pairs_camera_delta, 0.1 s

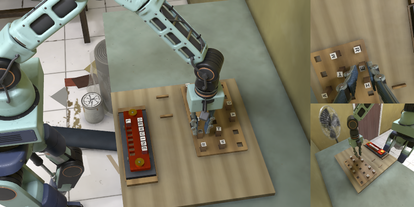R 142 75 1323, 1 62 78, -99 12 -9, 26. Base. Camera 1162, 0 -62 -78

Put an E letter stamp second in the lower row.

position x=+0 y=+7 z=+9 | base forward=+0 left=+0 turn_left=+0.0
